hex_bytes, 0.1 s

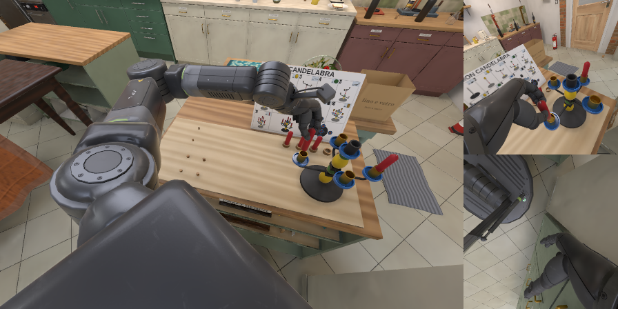R 246 717 -246, -47 48 -74, 42 86 30, 96, tips 15 -12 123, 24 105 124, 6 106 125, -10 40 66, -21 39 60. L 229 367 349, 34 91 -24, -68 5 -73, 14, tips 15 -33 123, 24 -63 125, 6 -62 125, -10 -43 56, -22 -41 51. Base. Head 44 53. Camera 1452, 0 80 60, 100 0 0

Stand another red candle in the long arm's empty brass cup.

8008008008008008000008008008008008008008008008008008008008008008008017FC806800800800FFF800800800800800800800800800800800800800800800800800800800800
